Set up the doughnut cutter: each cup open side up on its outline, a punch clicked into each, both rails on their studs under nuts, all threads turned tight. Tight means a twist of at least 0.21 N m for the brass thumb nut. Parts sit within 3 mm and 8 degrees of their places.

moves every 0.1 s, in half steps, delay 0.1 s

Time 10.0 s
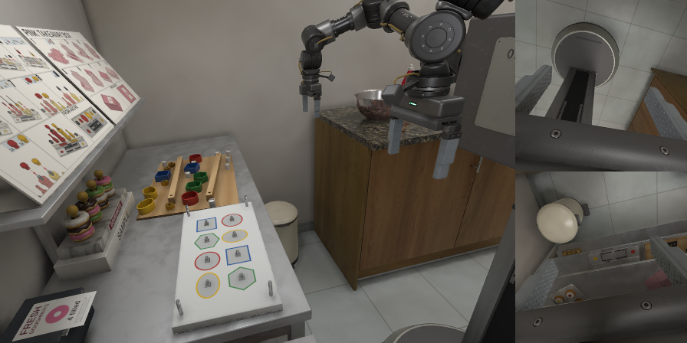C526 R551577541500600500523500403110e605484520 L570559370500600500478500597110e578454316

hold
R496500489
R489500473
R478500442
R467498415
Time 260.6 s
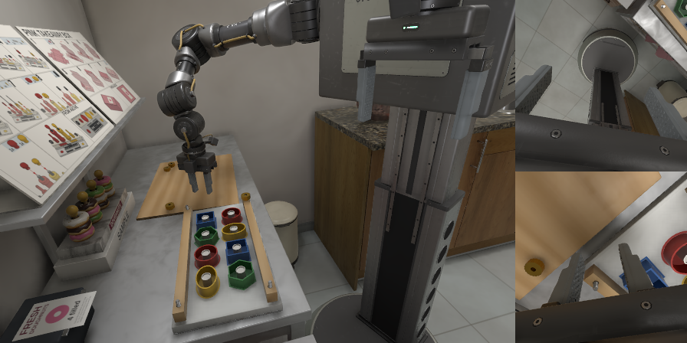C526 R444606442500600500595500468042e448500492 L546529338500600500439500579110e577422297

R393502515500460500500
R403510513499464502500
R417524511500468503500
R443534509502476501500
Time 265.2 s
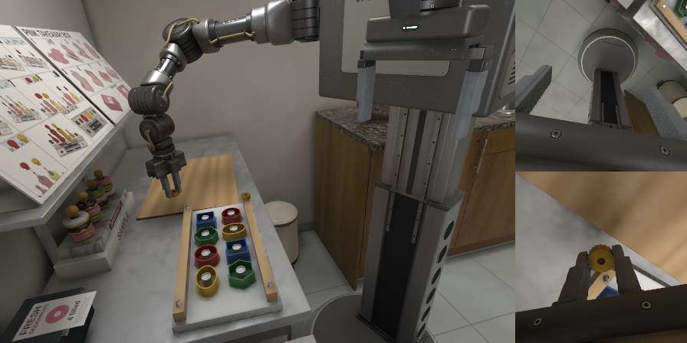C526 R425605439500600500553500585027e444497482 L546529338500600500439500579110e577422297

R514500486500458500500
R516498487500458500500
R516500487500456500500e502514501
R516500487500456500500e502514501
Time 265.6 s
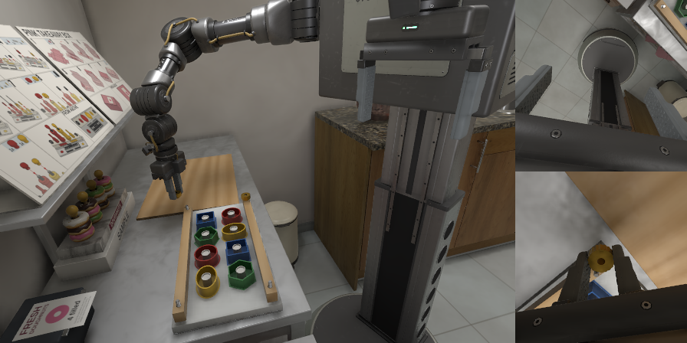C526 R428605436500600500527500596027e444496481 L546529338500600500439500579110e577422297

R515500489500458500500e500508497
R515498489500458500500e496496489
R515498489500458500500
R516500487500458500500
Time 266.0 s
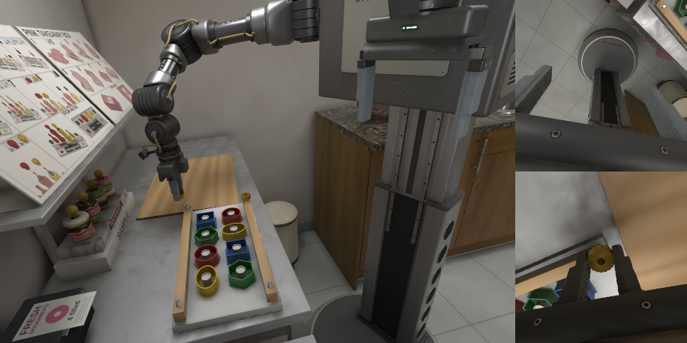C526 R431605434500600500498500600027e444497480 L546529338500600500439500579110e577422297

R516500487500458500500
R514500486500456500500
R515500489500456500500
R513500488498460499500
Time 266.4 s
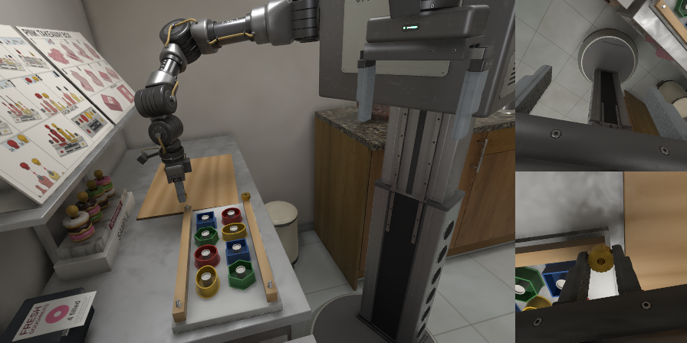C526 R434605431500600500470500595027e443497478 L546529338500600500439500579110e577422297

R513502490498464499500e500506497
R511504491500472500500e501514498
R508508494500480500500e501516498
R504508498500488500500e500506497
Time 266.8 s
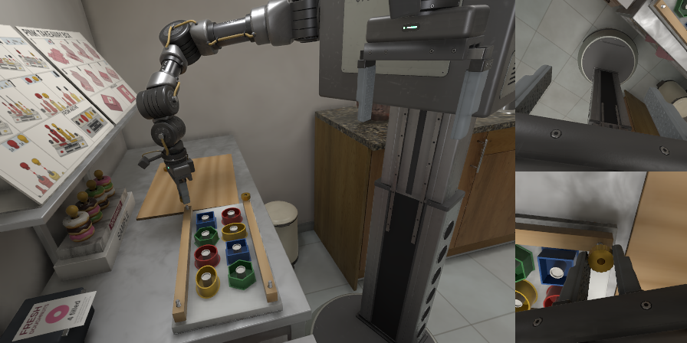C526 R436605429500600500449500586027e443498477 L546529338500600500439500579110e577422297

hold
R500500500
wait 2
R500500500
hold
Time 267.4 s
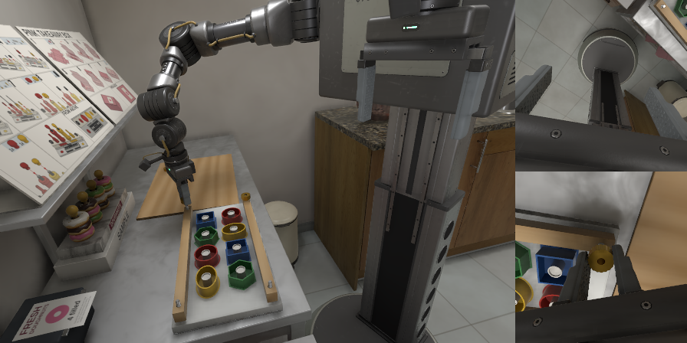C526 R436606429500600500446500584027e443499477 L546529338500600500439500579110e577422297

R500506500
R498512499
R500516500
R500514500
R500512500
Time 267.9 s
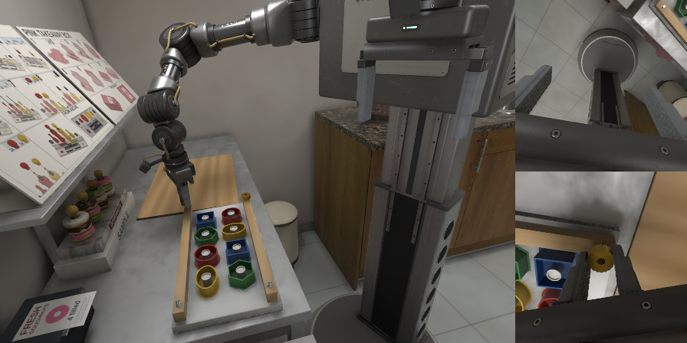C526 R436608429500600500446500584027e443500476 L546529338500600500439500579110e577422297

R500512500
hold
hold
R500500500
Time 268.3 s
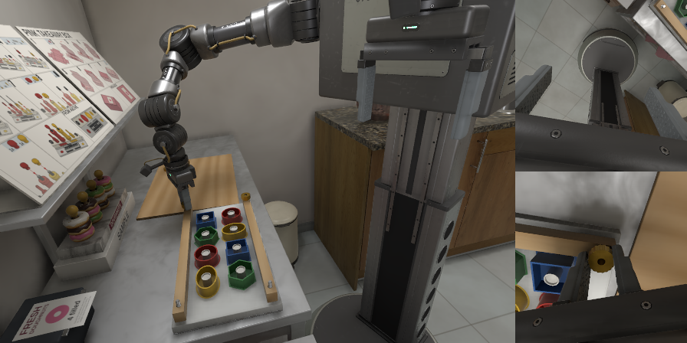C526 R436611429500600500446500584027e443501476 L546529338500600500439500579110e577422297

hold
hold
R500500500500524500500
R500500500500552500500
R502500501500586500500
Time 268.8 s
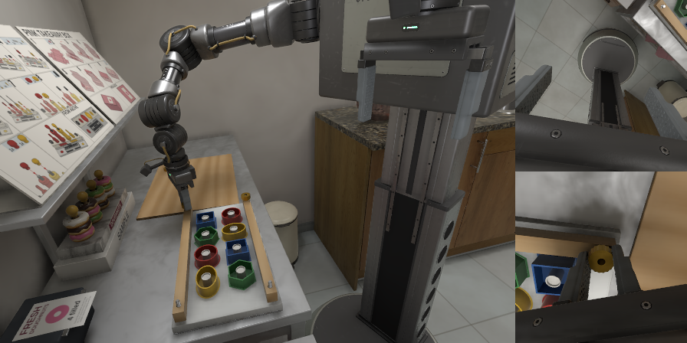C526 R436611429500600500454500589026e443502476 L546529338500600500439500579110e577422297

R502500501500606500500
R502500501500618500500e504512508
R502500501500622500500
R502500501500622500500
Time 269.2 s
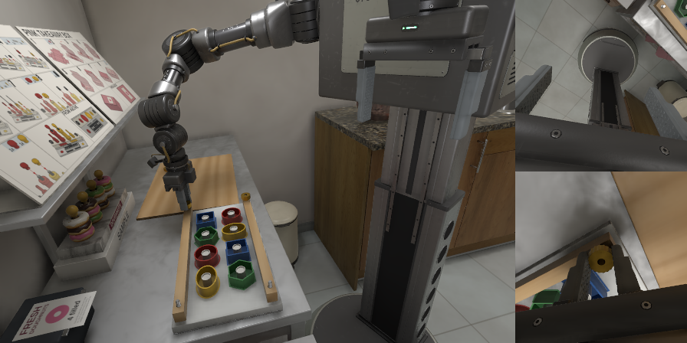C526 R436611429500600500521500598026e444504478 L546529338500600500439500579110e577422297

R503500500500624500500
R503500500500624500500e503512505
R503500500500622500500
R501500498500622500500
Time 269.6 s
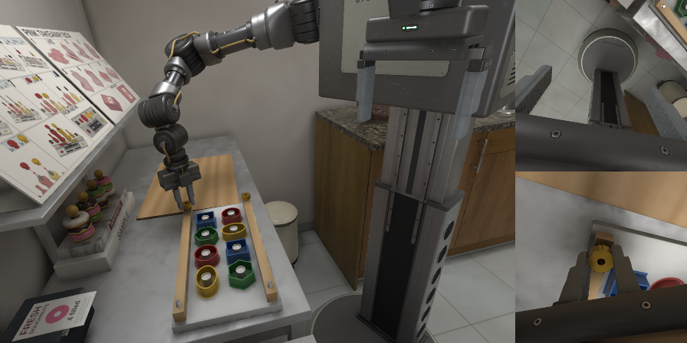C526 R436611429500600500586500552026e445507479 L546529338500600500439500579110e577422297

R501500498500620500500
R501500498500622500500e503508505
R501500498500622500500
R501500498500622500500
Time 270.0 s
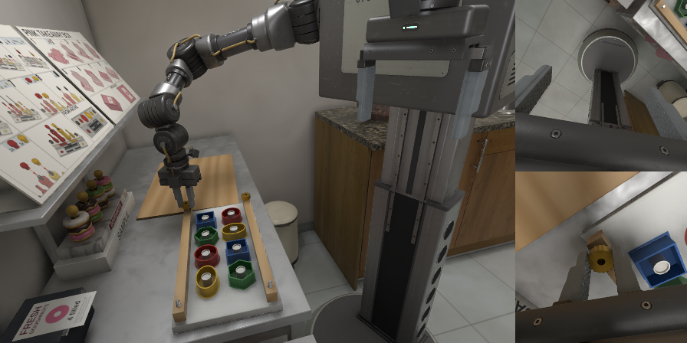C526 R436611430500600500597500474026e445509480 L546529338500600500439500579110e577422297

R501500498500618500500
R501500498500594500500
R500500500500566500500
R500500500499546502500
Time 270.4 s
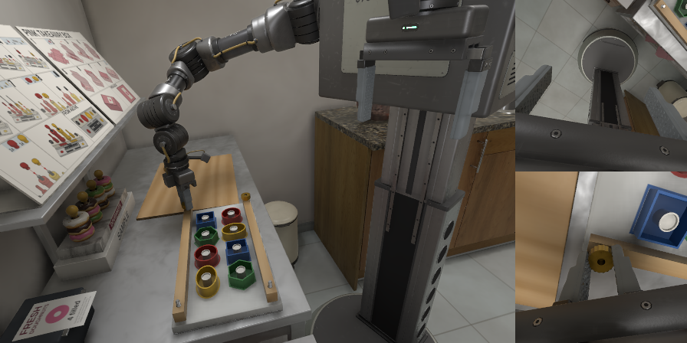C526 R436611429500600501558500418026e446512481 L546529338500600500439500579110e577422297

R500500500499540502500e500498503
R500500500500540500500
R500500500500542500500
R500500500500550500500
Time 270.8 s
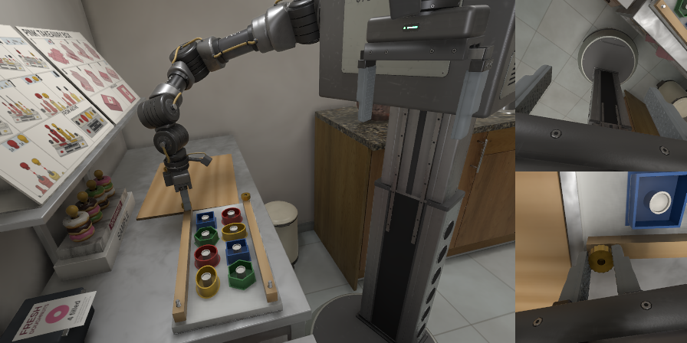C526 R436611429500600500533500406026e446512481 L546529338500600500439500579110e577422297

R500500500500554500500
R500500500500540500500
hold
R500500500500504500500
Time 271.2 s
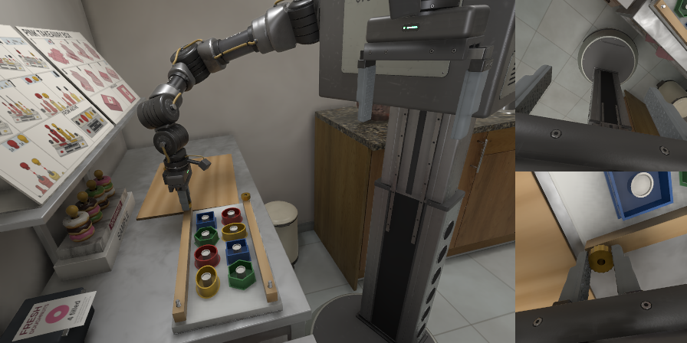C526 R436611429500600500504500400026e447513482 L546529338500600500439500579110e577422297

hold
hold
R500500500500500500510
hold
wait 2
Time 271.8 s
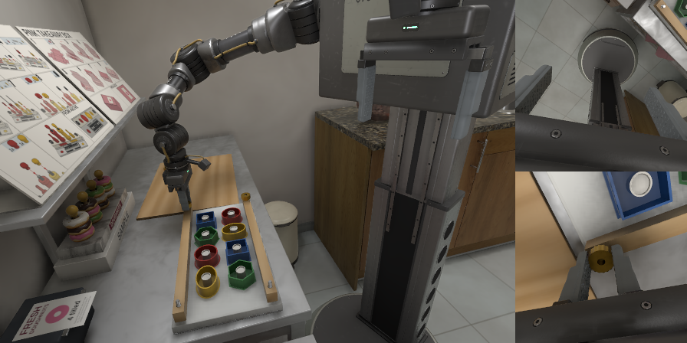C526 R436611429500600500503500400027e447513482 L546529338500600500439500579110e577422297

hold
hold
R500500500500484500500
R500500500500458500500
R500498500500424500500
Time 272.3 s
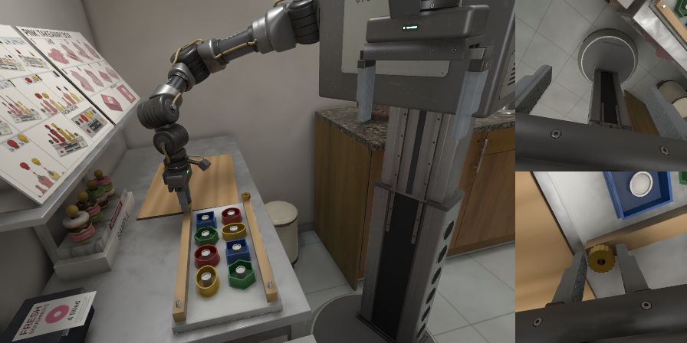C526 R436611429500600500506500400036e447513482 L546529338500600500439500579110e577422297

R501498498500396500500e495486496
R500500500500380500500
R501500498500376500500
R500500500500374500500e495486493
